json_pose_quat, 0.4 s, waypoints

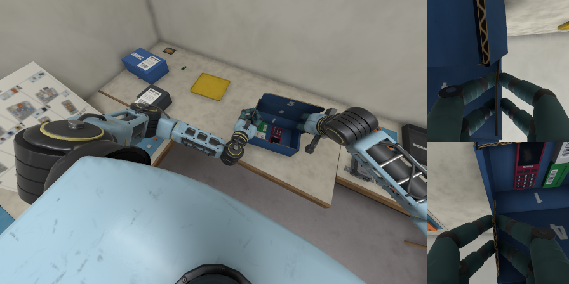R 539 -138 154, 59 7 -80, -5 100 5, 0, tips 19 -10 130, 19 3 129, -19 6 130, -19 -7 130. L 516 63 122, 99 0 -16, 2 100 8, 0, tips 19 6 130, 19 -7 130, -19 -5 130, -19 9 131. Base. Head 29 63. Camera 109 30 601, 40 22 -89, 48 -88 0
{"right": {"position": [0.539, -0.138, 0.154], "rotation": [0.312, -0.015, 0.950, 0.030], "gripper": 0.000, "thumb": [0.019, -0.010, 0.130], "index": [0.019, 0.003, 0.129], "middle": [-0.019, 0.006, 0.130], "ring": [-0.019, -0.007, 0.130]}, "left": {"position": [0.516, 0.063, 0.122], "rotation": [0.648, 0.032, 0.760, 0.026], "gripper": 0.000, "thumb": [0.019, 0.006, 0.130], "index": [0.019, -0.007, 0.130], "middle": [-0.019, -0.005, 0.130], "ring": [-0.019, 0.009, 0.131]}, "base": [0.000, 0.000, 0.000], "head": [0.499, 1.098]}

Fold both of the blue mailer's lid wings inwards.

{"right": {"position": [0.528, -0.139, 0.141], "rotation": [0.376, -0.050, 0.925, 0.037], "thumb": [0.019, 0.003, 0.124], "index": [0.019, -0.015, 0.118], "middle": [-0.019, -0.011, 0.120], "ring": [-0.019, 0.015, 0.118]}, "left": {"position": [0.508, 0.062, 0.112], "rotation": [0.696, 0.064, 0.715, 0.033], "thumb": [0.019, -0.005, 0.124], "index": [0.019, 0.014, 0.119], "middle": [-0.019, 0.012, 0.120], "ring": [-0.019, -0.015, 0.118]}}
